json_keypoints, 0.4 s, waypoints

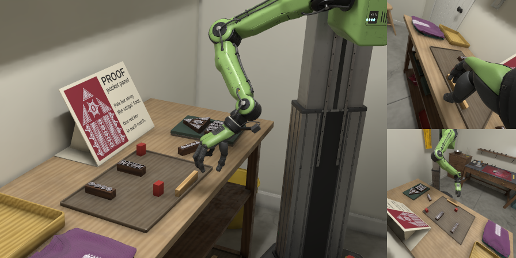R 202 -534 102, 3 -9 -100, 8 -99 9, 38, tips 15 20 125, 24 73 125, 7 73 126, -10 40 67. Base. Camera 1653 -896 854, -90 19 -39, 19 98 3
{"arm": {"points": [199.1, -522.8, 221.5, 199.9, -504.7, 99.3, 204.8, -562.5, 104.7], "thumb": [15.2, 19.8, 124.9], "index": [23.6, 72.9, 124.9], "middle": [6.6, 73.1, 125.6], "ring": [-10.2, 40.2, 66.5]}, "base": [0.0, 0.0, 0.000]}

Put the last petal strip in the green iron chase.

{"arm": {"points": [199.0, -523.3, 221.3, 199.8, -505.2, 99.2, 204.7, -562.9, 104.5], "index": [23.6, 72.5, 124.9], "middle": [6.6, 73.1, 125.7], "ring": [-10.2, 40.2, 66.6]}, "base": [60.7, -5.4, -0.185]}
